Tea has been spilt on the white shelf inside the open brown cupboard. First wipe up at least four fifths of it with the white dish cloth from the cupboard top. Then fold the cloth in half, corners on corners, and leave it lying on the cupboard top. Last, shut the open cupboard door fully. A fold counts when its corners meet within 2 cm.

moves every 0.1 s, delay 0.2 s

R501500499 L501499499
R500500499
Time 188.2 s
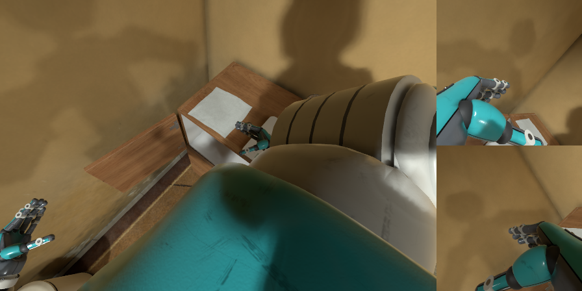C562 R511594302400494496497496600063t510492581i514569582m503570583r492570580l481569568e565552279 L420586256576493564565501424063t510508581i514431582m503430583r492430580l481431568e432560186 E450562

R496501498500498499500
R490502496500495498500 L500500499
R483504493501492496500e497505500
R476506491502489494500e496507499
R471507488504487492500e494509501
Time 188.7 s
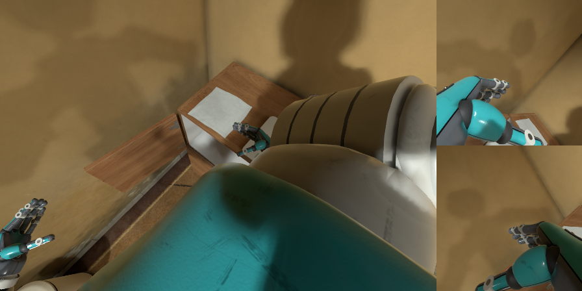C562 R509595302400495493493496600063t510492581i514569582m503570583r492570580l481569568e565552280 L420586256576493564565501424063t510508581i514431582m503430583r492430580l481431568e432560186 E450562

R467508487506485490500e492510502
R463510486508483487500e491511503
R461510487512482484500e489512504
R461510489517482482500e487512505
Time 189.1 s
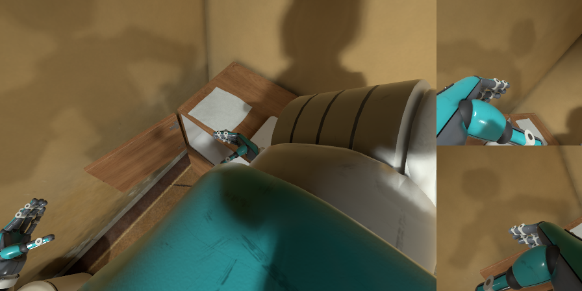C562 R497598297404507475474493596063t510492581i514569582m503570583r492570580l481569568e562556280 L420586256576493564565501424063t510508581i514431582m503430583r492430580l481431568e432560186 E450562

R462510494522483480500e485513506
R464510502526486479500e483513507
R466506512530491478500
R470502523534497476500
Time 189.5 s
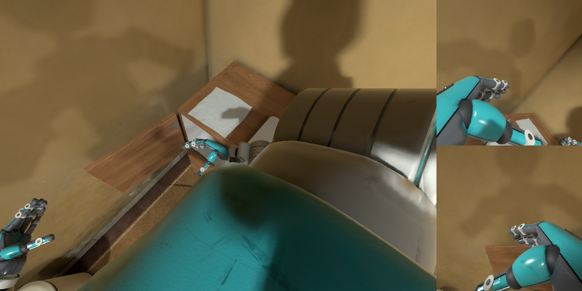C562 R480604292419539457447482583063t510492581i514569582m503570583r492570580l481569568e557562281 L420586256576493564565501424063t510508581i514431582m503430583r492430580l481431568e432561186 E450562

R476496536538503475500e479511509
R482488547540510476500e478509510
R489475556540517479500e476507511
R496462559539523481500e476505511
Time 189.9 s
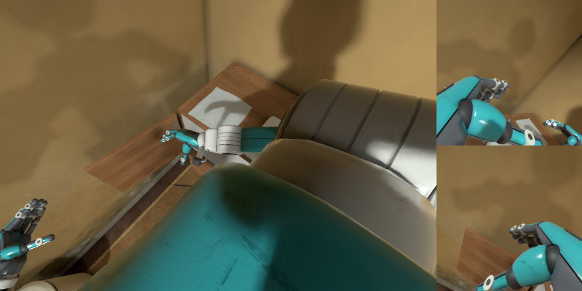C562 R468606303442580482433467566063t510492581i514569582m503570583r492570580l481569568e549567285 L420586256576493564565501424063t510508581i514431582m503430583r492430580l481431568e432560186 E450562

R503450556537529485500e475504511
R511441549534533490500e475503510
R520436540530536494500e476501510
R526436529525537499500e476500510
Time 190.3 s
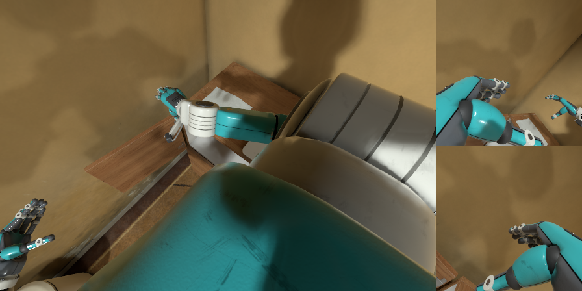C562 R466591328472585545442447562063t510492581i514569582m503570583r492570580l481569568e539569289 L420586256576493564565501424063t510508581i514431582m503430583r492430580l481431568e433560186 E450562

R531439517521537503500e477499509
R533446507517535506500e479497509
R532455499513532509500e481496508
R530464494510529511500e482496507
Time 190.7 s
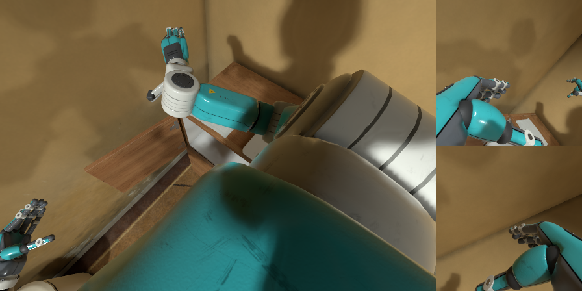C562 R477564343509561579474425561063t510492581i514569582m503570583r492570580l481569568e530569293 L421586256576493564565501424063t510508581i514431582m503430583r492430580l481431568e433560186 E450562

R526473491507525511500e485496506
R521481490505520510500e487496505
R516486491503515508500
R511491494502510506500
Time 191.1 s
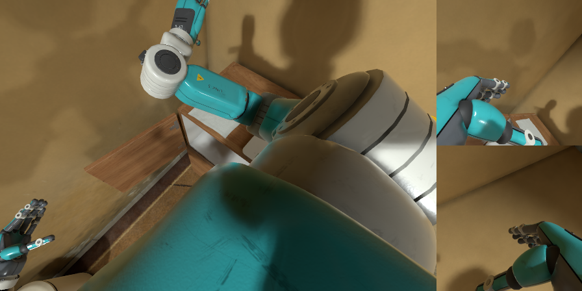C562 R489547341535552578511415552063t510492581i514569582m503570583r492570580l481569568e524567296 L421586256576493564565501424063t510508581i514431582m503430583r492430580l481431568e433560186 E450562

R506496496501505503500
R503499498
hold
hold
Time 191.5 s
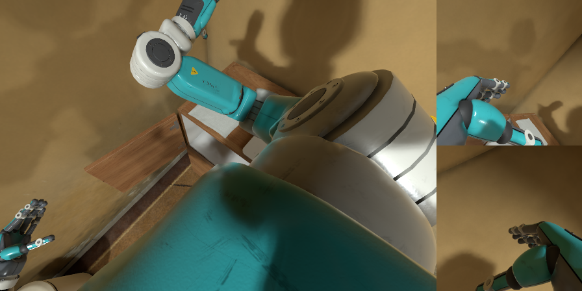C562 R494543338542553573526415546063t510492581i514569582m503570583r492570580l481569568e521566297 L421586256576493564565501424063t510508581i514431582m503430583r492430580l481431568e433560185 E450562

hold
hold
hold
R502499499
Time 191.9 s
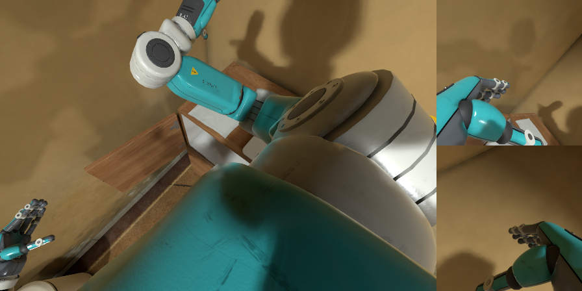C562 R494543338542553573526415546063t510492581i514569582m503570583r492570580l481569568e521566297 L421586256576493564565501424063t510508581i514431582m503430583r492430580l481431568e433560185 E450562

hold
hold
R502500499
R502501499 L502500499
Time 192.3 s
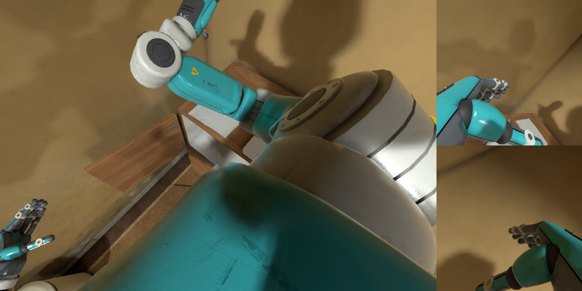C562 R494543338542553573526415546063t510492581i514569582m503570583r492570580l481569568e521566297 L421586256576493564565501424063t510508581i514431582m503430583r492430580l481431568e433560185 E450562

R502503499e497505498 L502503499e500504502
R501506499e495511496 L501506499e499508502
R501510499e494516495 L501510500e499511502
R501513499e495518495 L501513500e499514502
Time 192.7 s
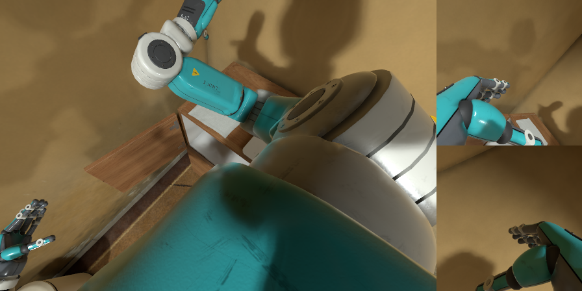C562 R495544338542553573526415546063t510492581i514569582m503570583r492570580l481569568e521567297 L421586256576493564565501424063t510508581i514431582m503430583r492430580l481431568e433561185 E450562

R501516499e495521496 L501516499e499517501
R502519500e495524496 L501519499e499520501
R502522500e495526495 L501522499e499522502
R501525499e496527494 L502524500e500523504
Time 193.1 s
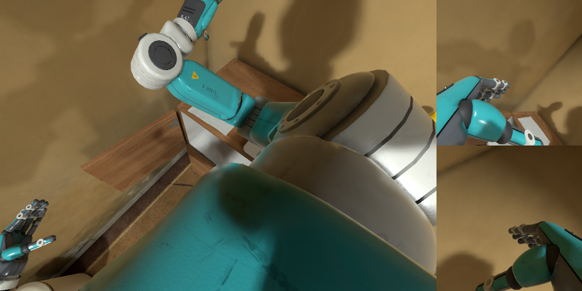C562 R494549341542553574525415546063t510492581i514569582m503570583r492570580l481569568e520574298 L421591258575493565566501425063t510508581i514431582m503430583r492430580l481431568e434566188 E450562

R501526499e496527493 L502525500e500524505
R501523500e496525495 L501523499e499523503
R502521500e496524497 L501521499e499522502
R501521499e496523498 L502520500e499521501
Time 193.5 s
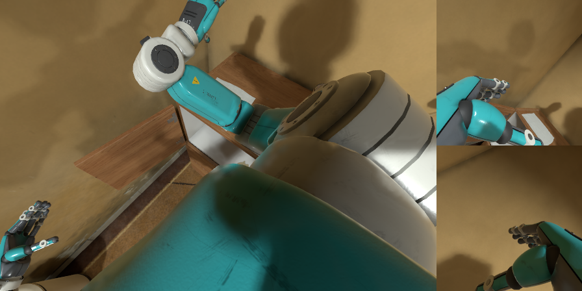C562 R499548341543553573526415546063t510492581i514569582m503570583r492570580l481569568e522575295 L424591260577493564564501423063t510508581i514431582m503430583r492430580l481431568e435565190 E450562

R501521499e496523498 L502520500e499521501
R501521499e496523498 L501520499e499521501
R502521499e496523498 L501521499e499522502
R502520500e496523498 L501520500e499521501
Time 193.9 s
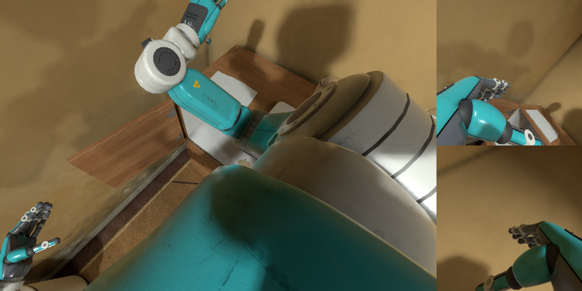C561 R499548343543553573526415546063t510492581i514569582m503570583r492570580l481569568e521575295 L425590261577493564564501423063t510508581i514431582m503430583r492430580l481431568e435564191 E450562

R501521500e496523498 L501520500e499521501
R501520499e496523498 L501520499e499521501
R501521499e496523498 L501521499e499521502
R501521500e496523498 L501520500e499521501
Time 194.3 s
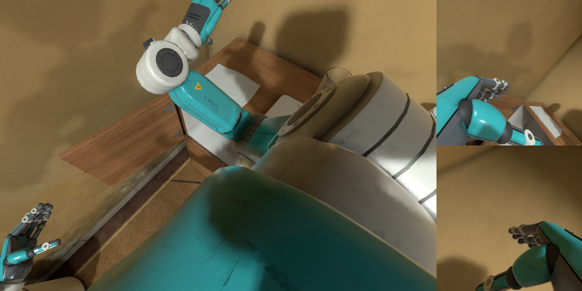C563 R494550335542553574526415546063t510492581i514569582m503570583r492570580l481569568e516578287 L421592252576493565565501424063t510508581i514431582m503430583r492430580l481431568e433565182 E450562

R501520500e496523499 L502519500e499521501
R502519499e496522499 L502519499e499521500
R502521499e497523498 L501521499e499522502
R501522500e496523498 L501522500e498522502
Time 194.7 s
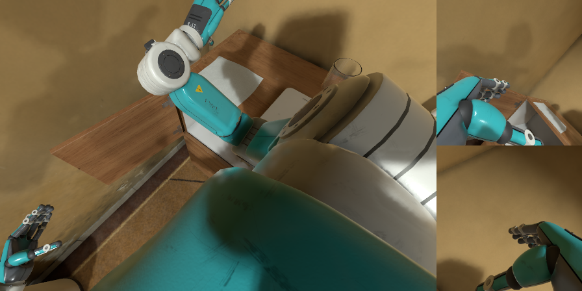C562 R500552336542553574526415546063t510492581i514569582m503570583r492570580l481569568e521581286 L427595253576493565565501424063t510508581i514431582m503430583r492430580l481431568e438568183 E450562

R501521500e496523499 L501520500e498521501
R501521500e496523498 L501521500e499522501
R501521499e496523498 L501521500e499522501
R501522499e496523498 L501521500e498522501
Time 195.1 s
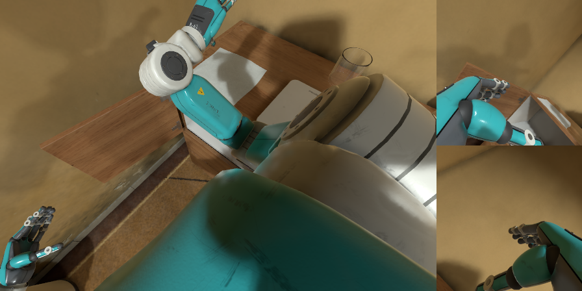C562 R501548340542553574526415546063t510492581i514569582m503570583r492570580l481569568e520578289 L427590257576493565565501424063t510508581i514431582m503430583r492430580l481431568e438563187 E450562

R502521500e496523499 L501520499e498521500
R502521500e496523498 L501521499e498522501
R501520499e496523499 L502520500e498521501
R501521499e496523498 L502520500e498521501
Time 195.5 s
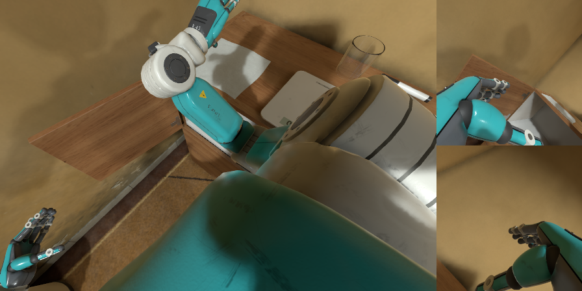C562 R500551338542553574526415546063t510492581i514569582m503570583r492570580l481569568e518581287 L426593255576493565565501424063t510508581i514431582m503430583r492430580l481431568e436566185 E450562

R501522500e496523498 L501521499e499522501
R501521500e496523498 L501521499e499522501
R501520500e495522498 L501520500e498521501
R501520500e495522498 L501520500e498521501
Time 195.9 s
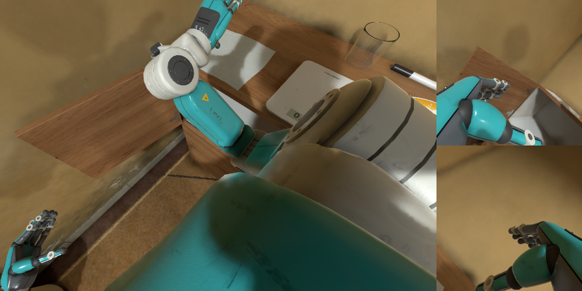C562 R502549339542553573526415546063t510492581i514569582m503570583r492570580l481569568e519580287 L428591257576493565565501424063t510508581i514431582m503430583r492430580l481431568e438564186 E450562

R502521499e496523498 L501520500e498521501
R502521499e496523498 L502521500e498522501
R501520500e495523498 L501520500e498521500
R501520500e494523498 L501520499e498521500
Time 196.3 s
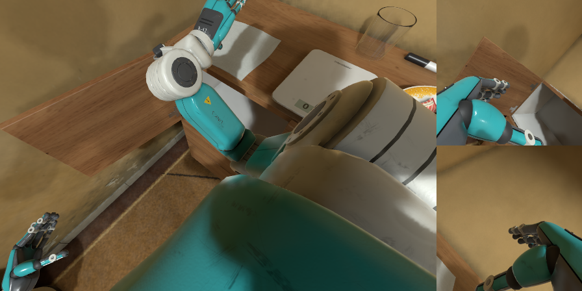C562 R504550342542553573526415546063t510492581i514569582m503570583r492570580l481569568e519582288 L430592259576493564565501424063t510508581i514431582m503430583r492430580l481431568e439565189 E450562

R501521500e495523497 L501520499e498521501
R501521500e495522497 L501520500e498521501
R502519499e494522497 L501519500e498521501
R502517499e492522498 L501517500e498519499
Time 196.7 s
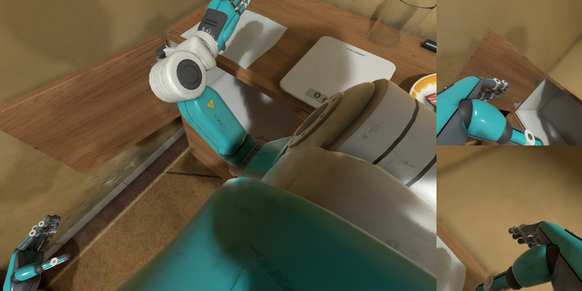C562 R504548336542553574526415546063t510492581i514569582m503570583r492570580l481569568e518581281 L431590253576493565565501424063t510508581i514431582m503430583r492430580l481431568e439563182 E450562

R501514500e490521500 L501514500e497517498
R501511500e491516499 L501510500e497513499
R502508500e493510496 L501507500e499509500
R502505499e495505495 L501504499
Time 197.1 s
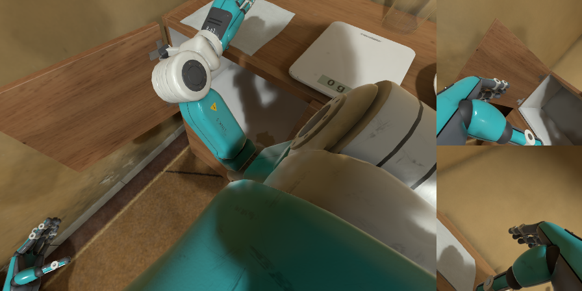C562 R505547336542553574526415546063t510492581i514569582m503570583r492570580l481569568e517582280 L432590253576493565565501424063t510508581i514431582m503430583r492430580l481431568e440563181 E450562

R501502499e497501497
Re498499499 L502500500
hold
hold
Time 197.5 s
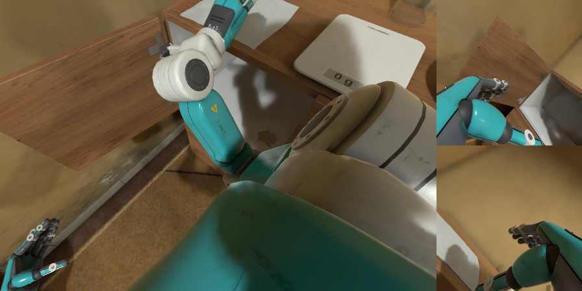C562 R507547333542553574526415546063t510492581i514569582m503570583r492570580l481569568e516583276 L433589251576493565565501424063t510508581i514431582m503430583r492430580l481431568e440562179 E450562

hold
E498495
E491474
E481443
